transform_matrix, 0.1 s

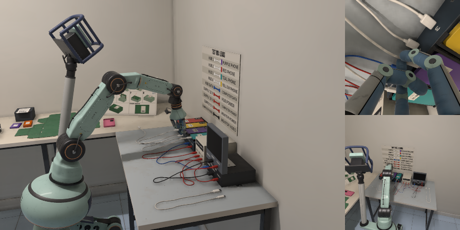R 566 144 72, 14 1 -99, 99 2 14, 12, tips 0 28 100, 9 -1 144, -5 1 146. Base. Camera 133 -1500 710, 22 93 -30, 97 -24 -2
matrix: -0.021 0.991 0.135 0.566 1.000 0.020 0.009 0.144 0.007 0.135 -0.991 0.072; gripper: 0.012; thumb: 0.000 0.028 0.100; index: 0.009 -0.001 0.144; middle: -0.005 0.001 0.146
base: 0.000 0.000 0.000

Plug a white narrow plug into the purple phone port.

matrix: -0.023 0.990 0.137 0.572 1.000 0.022 0.010 0.144 0.007 0.138 -0.990 0.073; gripper: 0.013; thumb: 0.000 0.028 0.102; index: -0.002 0.006 0.143; middle: 0.010 0.002 0.138
